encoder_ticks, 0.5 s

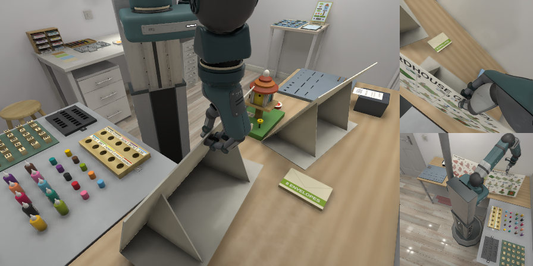R joints 1 49 84 46 -30, 591 -16 1096, -51 -29 -81, 71 39 -59, 0, tips 15 40 124, 25 51 126, 8 53 124. Torso joints 869. Base. Camera 884 -141 1357, -74 27 -62, 36 93 -2
2063,2604,3008,2570,1704,0,15,40,124,25,51,126,8,53,124,869,0,0,2048

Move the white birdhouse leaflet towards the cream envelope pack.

2063,2607,3008,2567,1702,0,21,76,104,18,33,117,4,37,115,869,0,0,2048
